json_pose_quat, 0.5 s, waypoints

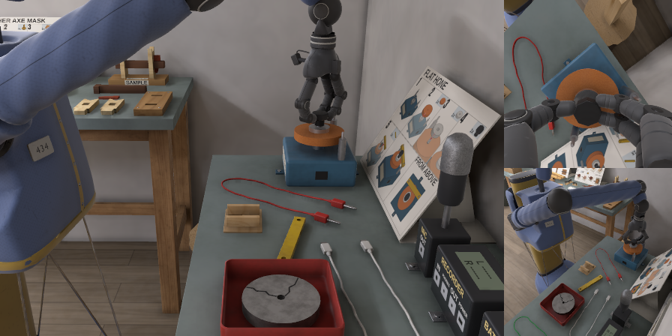R 752 215 145, 0 0 -100, 56 83 0, 30, tips 0 -29 159, 15 21 160, -15 25 161. Base. Camera 773 -1031 538, -14 91 -39, 99 15 0
{"arm": {"position": [0.752, 0.215, 0.145], "rotation": [0.000, 0.293, 0.956, 0.000], "gripper": 0.030, "thumb": [0.000, -0.029, 0.159], "index": [0.015, 0.021, 0.160], "middle": [-0.015, 0.025, 0.161]}, "base": [0.000, 0.000, 0.000]}

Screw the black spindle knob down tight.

{"arm": {"position": [0.755, 0.214, 0.145], "rotation": [0.001, 0.573, 0.820, -0.001], "gripper": 0.015, "thumb": [0.000, -0.013, 0.151], "index": [0.015, 0.009, 0.155], "middle": [-0.015, 0.008, 0.154]}}
